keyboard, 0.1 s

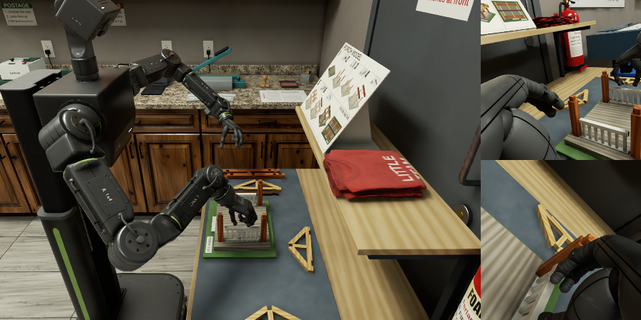R 8 691 808, 0 100 -1, 100 0 1, 29, tips 12 18 105, 20 60 105, 5 60 105, -8 34 56, -18 33 50. L -41 603 1173, -13 76 -64, -78 32 54, 73, tips 12 4 105, 20 -82 105, 5 -82 105, -8 -34 55, -18 -33 50. Base. Camera 812, 0 50 87, 100 0 0

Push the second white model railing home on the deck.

R> f3 x1 L> x1
